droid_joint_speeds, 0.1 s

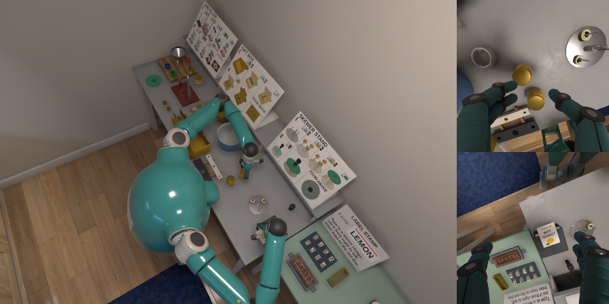R joints 70 76 -35 126 101 -106 -23, 360 -252 1032, 1 0 -100, 0 100 0, 126, tips 0 -75 146, 12 74 147, -12 74 147. L joints 84 61 -71 122 -93 85 -21, 381 148 913, 0 -1 -100, -18 -98 1, 50, tips 0 34 146, 12 -33 147, -12 -33 146. Torso joints 469. Base. Camera 54 -447 2280, 17 46 -87, 97 -21 7

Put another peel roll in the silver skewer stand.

[0.04, 0.01, 0.02, 0.01, 0.03, -0.02, 0.02, 0.00, 0.000, 0.000, 0.000, 0.000, 0.000, 0.000, 0.000, 0.000, 0.000, -0.25, 0.98, 0.07, 0.39, 0.09, -0.28, -0.47, 0.61, 0.000, 0.000, 0.000, 0.000, 0.000, 0.000, 0.000, 0.000, 0.000, -0.008, 0.000, 0.000, 0.00]
